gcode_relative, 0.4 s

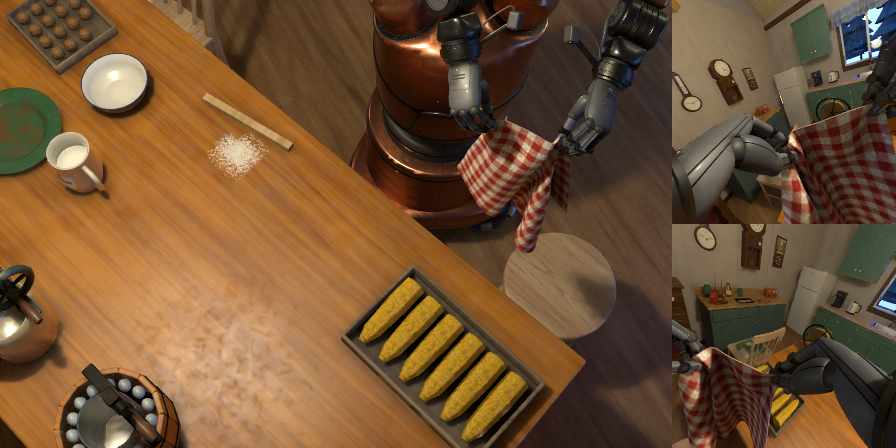R 502 -43 1306, 27 51 -82, 92 -37 8, 0, tips 13 37 104, 19 42 105, 4 39 106, -11 38 102. L 525 72 1282, 28 -58 -77, -94 -1 -34, 0, tips 12 -36 103, 17 -47 105, 4 -48 104, -10 -46 101. Camera 1134 -296 2418, -39 0 -92, 3 100 -1

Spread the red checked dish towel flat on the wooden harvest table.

T1 G91 G1 X0.0 Y0.0 Z0.0 A0.0 B0.0 C0.0 S0.4
